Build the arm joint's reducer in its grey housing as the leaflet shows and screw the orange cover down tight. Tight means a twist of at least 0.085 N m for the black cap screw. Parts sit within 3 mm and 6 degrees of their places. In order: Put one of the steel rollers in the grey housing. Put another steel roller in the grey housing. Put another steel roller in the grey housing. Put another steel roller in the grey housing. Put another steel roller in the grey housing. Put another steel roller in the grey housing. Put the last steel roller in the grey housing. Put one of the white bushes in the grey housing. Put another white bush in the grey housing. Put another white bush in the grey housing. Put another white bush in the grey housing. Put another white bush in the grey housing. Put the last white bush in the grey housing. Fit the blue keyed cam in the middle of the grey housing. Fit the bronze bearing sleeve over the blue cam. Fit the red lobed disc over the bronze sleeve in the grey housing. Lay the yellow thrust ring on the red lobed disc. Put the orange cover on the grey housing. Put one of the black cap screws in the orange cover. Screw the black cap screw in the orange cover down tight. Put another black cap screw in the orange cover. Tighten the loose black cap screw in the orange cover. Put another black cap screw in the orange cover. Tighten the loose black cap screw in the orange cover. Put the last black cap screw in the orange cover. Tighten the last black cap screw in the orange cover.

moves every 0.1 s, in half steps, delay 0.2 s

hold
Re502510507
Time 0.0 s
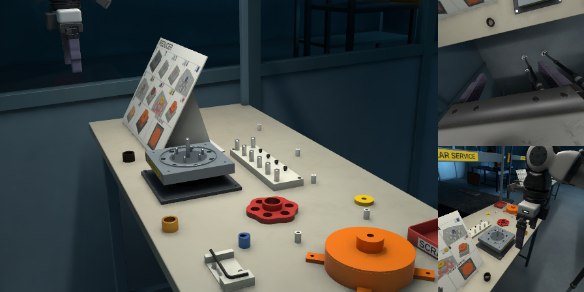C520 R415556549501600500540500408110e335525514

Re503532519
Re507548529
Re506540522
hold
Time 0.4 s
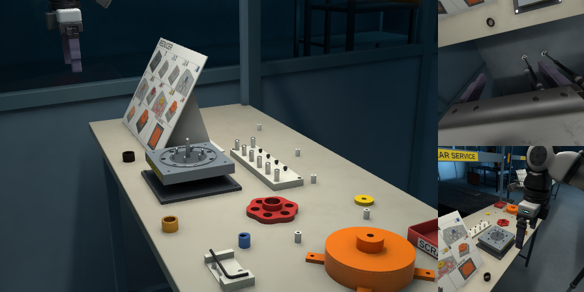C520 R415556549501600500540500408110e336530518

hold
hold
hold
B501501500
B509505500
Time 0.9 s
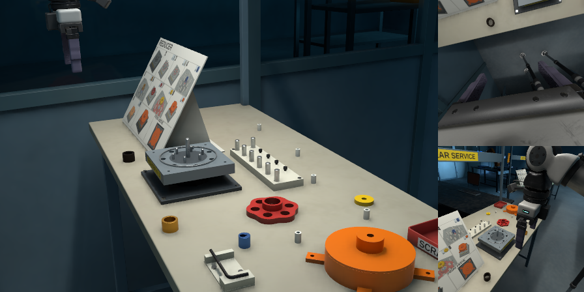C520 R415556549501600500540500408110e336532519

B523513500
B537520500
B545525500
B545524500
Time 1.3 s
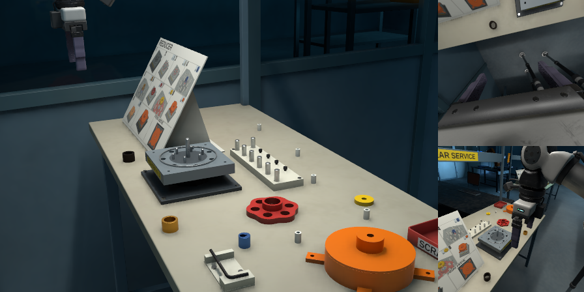C520 R418556553501600501540500408110e339532522

B537520500
B523512500
hold
hold
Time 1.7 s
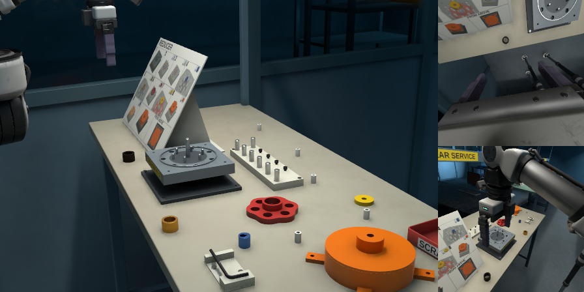C520 R431557569501600500540500408110e351532537

hold
hold
hold
hold
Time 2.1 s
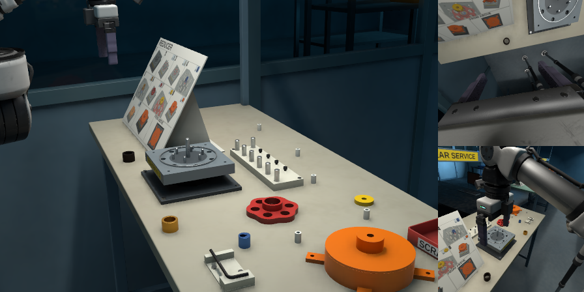C520 R431556569501600500540500408110e352532539

hold
R519510497500500500460e507484498
R541522495500498500460e519470499
R565536491502494501460e534474511
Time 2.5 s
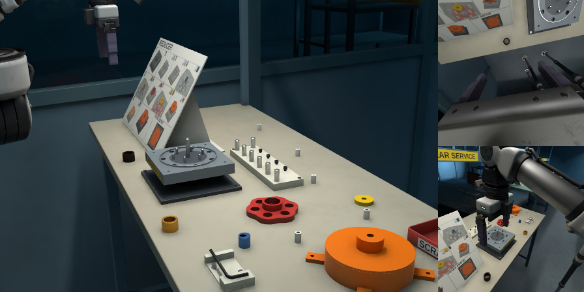C520 R431557569501600500540500408110e352532539

R582544487503490497460e546490523
R592550488505484495460e556510536
R594552488505480495460e560518539
R597550487508478494467e563514536
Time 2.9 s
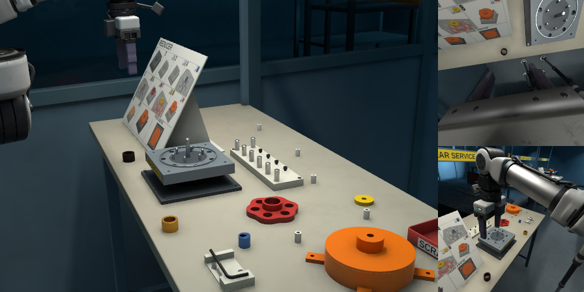C520 R445564567502600501544501410065e359528541

R595552486508476494500e565504528
R595550486508476494500e568502525
R594550488506476493500e572504524
R596550489506476491500e575508522
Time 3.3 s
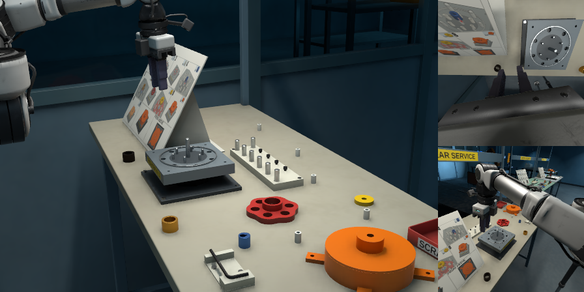C520 R466576564504600507560503420025e375530550

R596552491506476491500e578510519
R595552493506478491500e578514517
R593554501506478491500e579514513
R585552509504478493500
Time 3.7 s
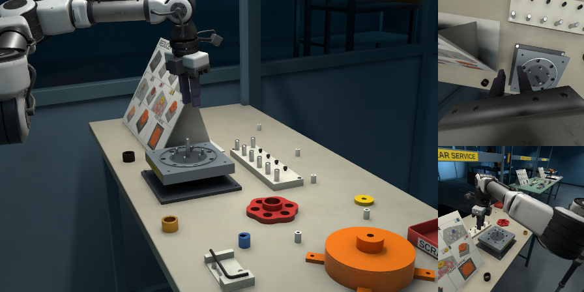C520 R483585562507599512571503429025e387531553

R576550519504480493500
R562546531504482493500
R549542542504484493500
R537540556504488495500e532524505
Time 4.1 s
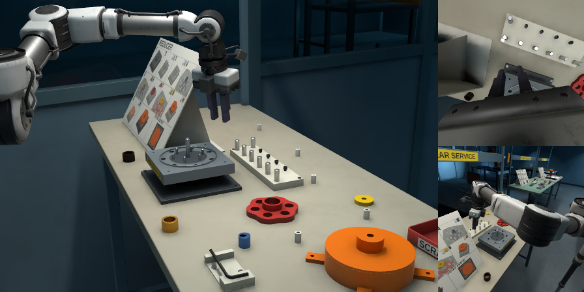C520 R500595564509598516580502440025e403535555

R529540562503492497500e528524504
R522536558e520526503
R515530544501498498500e516522502
R508516523e508514502
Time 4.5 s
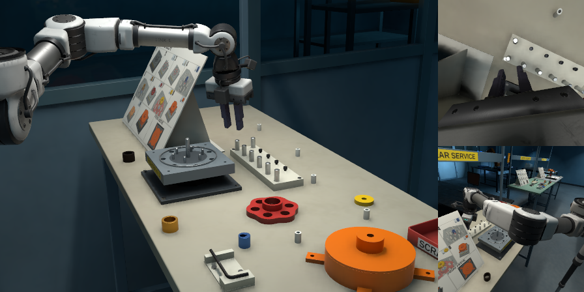C520 R507604575511598518585501447025e411540556

Re502504501
hold
hold
hold
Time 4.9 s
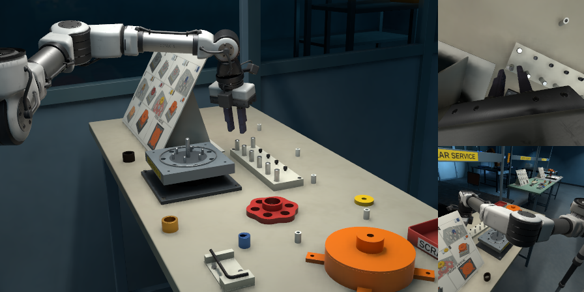C520 R509606579511598518585500447025e413544557

R499518502
R500536500
R500546500
R502538501
R500522500
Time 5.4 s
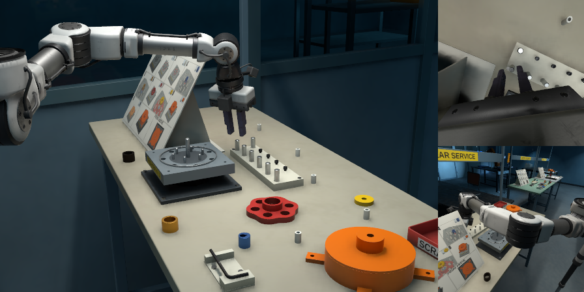C520 R509610580511598518585500447025e413546557

hold
hold
R500500500500500500481
hold
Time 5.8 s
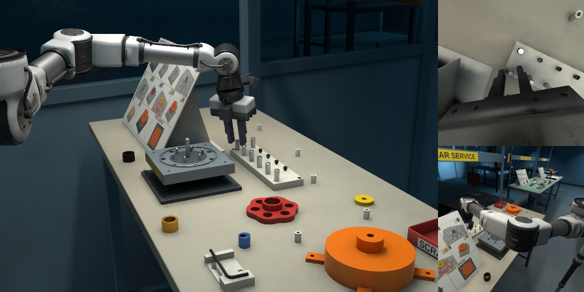C520 R509615580511598518585500447025e413548558

hold
hold
hold
hold
R500498500
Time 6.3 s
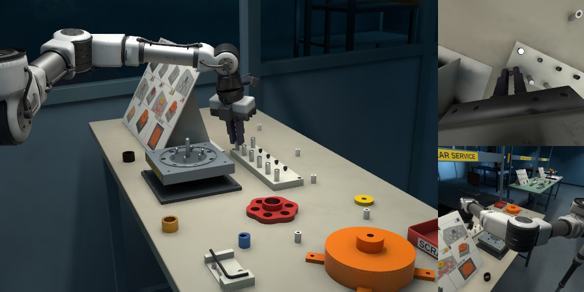C520 R509615580511598518585500447011e413548557

R500484500
R497468497e497478497
R483448485e478466496
R469438471e462460496
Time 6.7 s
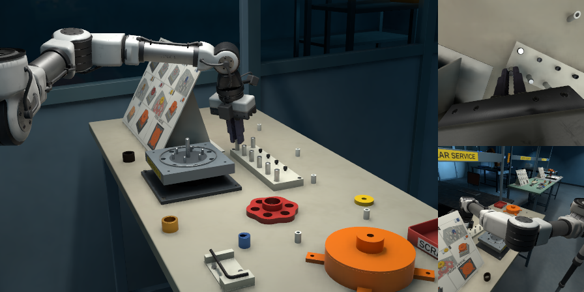C520 R509613579511598518585500447010e413548557

R449436451e446452494
R436442437
R426450428
R423460425
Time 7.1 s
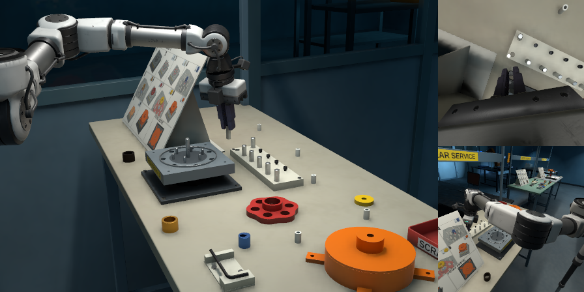C520 R501601572512597519585500447010e406540557

R424470428499498502500
R433480434e439502494
R449492451e457516499
R465504468
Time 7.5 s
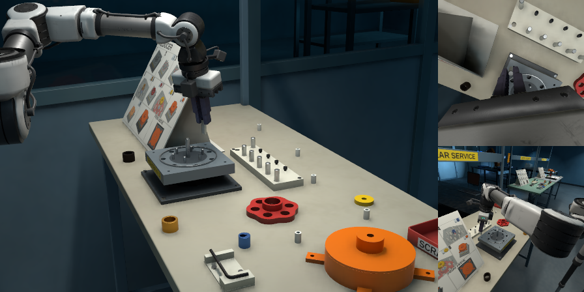C520 R486593558511597520585500448010e391533554

R484522483
R494536492
R499530498
hold
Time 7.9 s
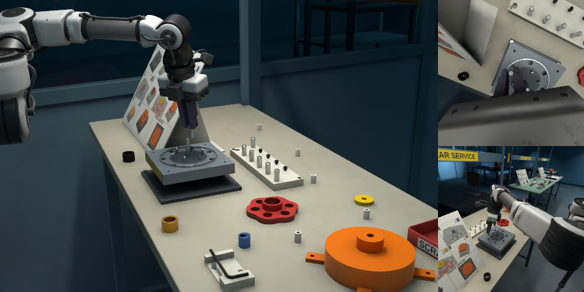C520 R480596552511598519585501448010e385536554

hold
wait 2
R502502501501502498500
R502506499499502498500
R501510498
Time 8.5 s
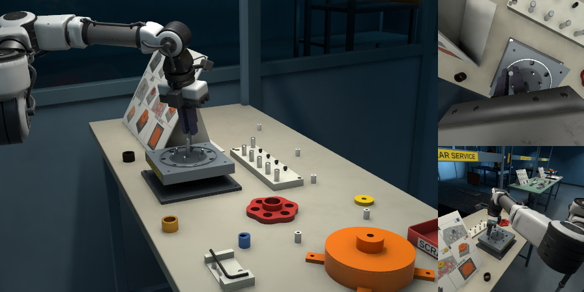C520 R480598552511598519585501448010e385538555

R500512500
R500512500
R500510500
R500508500
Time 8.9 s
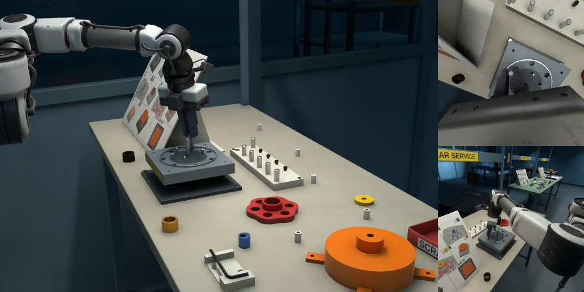C520 R480600552512598518585499447010e384539555

R500508500
R500508500
R500508500
R500510500
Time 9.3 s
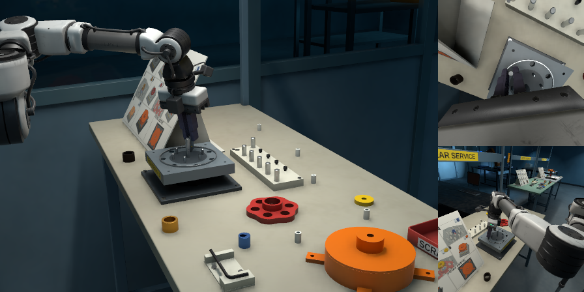C520 R480602551512598518585499447010e384540555

R500510500
R500508500
hold
hold
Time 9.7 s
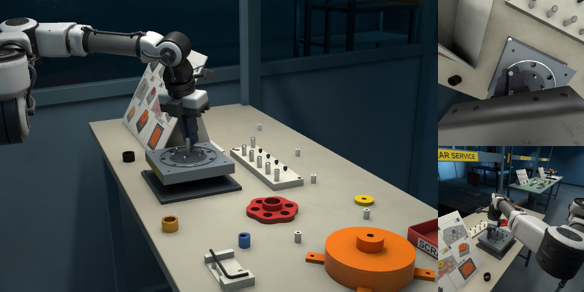C520 R480604552512598518585499447010e384542555

R500502500500500500510
R500502500500500500506
hold
hold
R502490501e501490498
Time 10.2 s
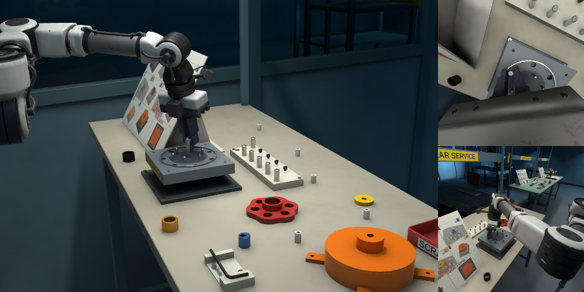C520 R480604551512598518585499447020e384542555

R502476501e499482496
R511468505e507482498
R525468513498500501500e527488501
R549480524493500504500e550496507
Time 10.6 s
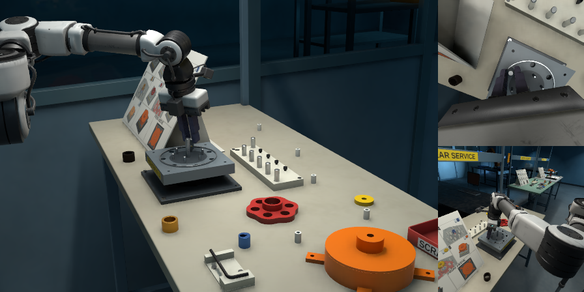C520 R481602552512598518585499447016e385540555

R569498535487500509500e578510511
R582516541485500510500e596522512
R586526542484500512500e604530508
R582530541485500510509e603530501
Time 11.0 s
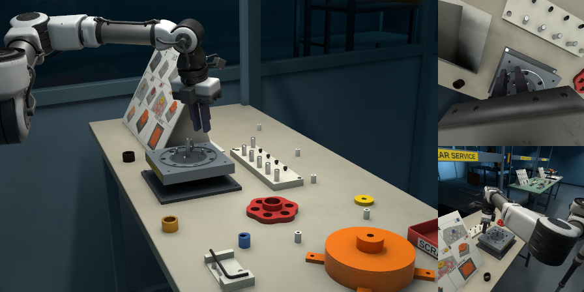C520 R491599557508599512585499447016e399541557

R578534540485500508500e597532495
R565532534490500508500
R551528526
R531518517
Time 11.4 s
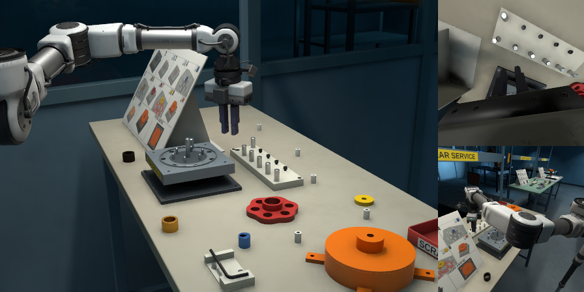C520 R506604564502600502585500447023e415545557

R512510508
hold
R500500500
hold
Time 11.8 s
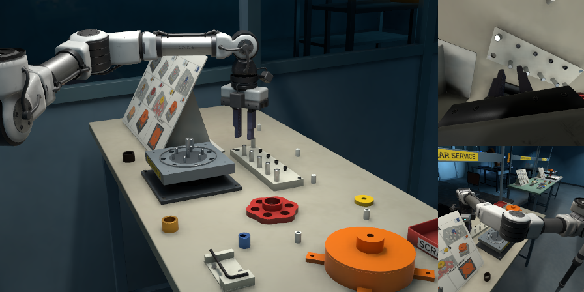C520 R513608568500600500585500447025e424549555

R500502500
R499514502
R499528502
R499536502
R500532500
